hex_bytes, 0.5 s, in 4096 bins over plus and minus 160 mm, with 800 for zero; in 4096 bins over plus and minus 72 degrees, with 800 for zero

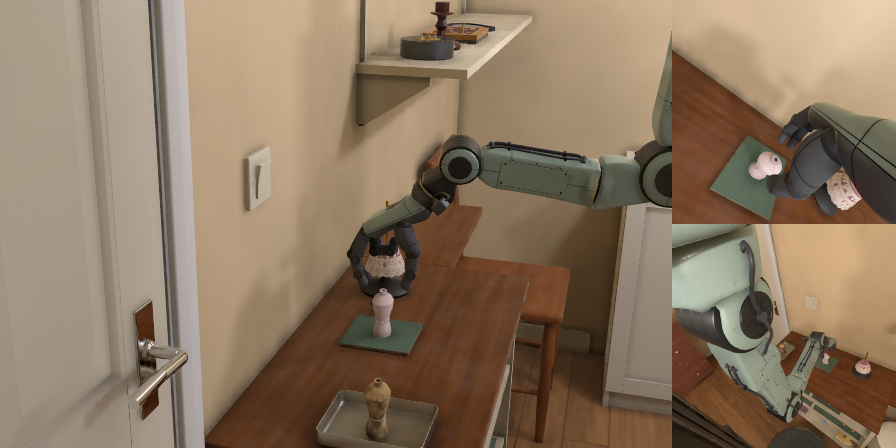R 94 597 1464, 0 100 0, -95 0 32, 56, tips 19 18 148, 31 93 150, 8 94 149, -14 49 79. Camera 713, 0 32 95, 100 -1 0

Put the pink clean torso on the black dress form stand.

7F381AA1D8047FF80D836800800800800800800800800800800800800
